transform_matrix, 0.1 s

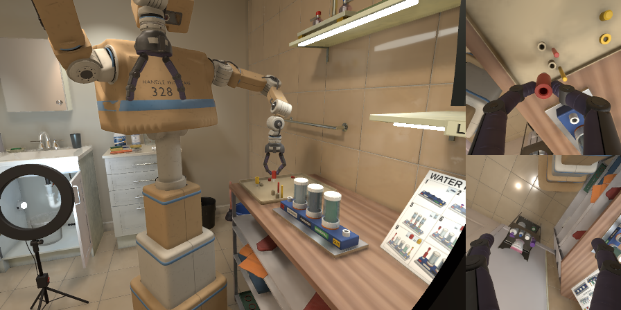R 294 -187 1301, 0 0 -100, 0 100 0, 126, tips 0 -74 146, 0 74 147. L 213 438 937, -2 0 -100, 82 58 -1, 14, tips 0 16 145, 0 -14 146. Base. Camera 894 -524 1286, -69 69 -22, 71 70 -2
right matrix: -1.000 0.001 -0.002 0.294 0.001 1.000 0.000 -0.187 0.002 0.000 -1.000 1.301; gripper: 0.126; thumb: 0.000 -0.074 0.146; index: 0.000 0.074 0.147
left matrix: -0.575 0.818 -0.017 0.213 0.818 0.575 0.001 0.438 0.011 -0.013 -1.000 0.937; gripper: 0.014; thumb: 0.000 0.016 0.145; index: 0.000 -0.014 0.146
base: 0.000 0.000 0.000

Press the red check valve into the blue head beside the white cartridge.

right matrix: -1.000 0.001 -0.002 0.294 0.001 1.000 0.000 -0.186 0.002 0.000 -1.000 1.301
left matrix: -0.654 0.756 -0.022 0.265 0.756 0.654 -0.002 0.412 0.013 -0.018 -1.000 0.938; gripper: 0.000; thumb: 0.000 -0.013 0.129; index: 0.000 0.028 0.118
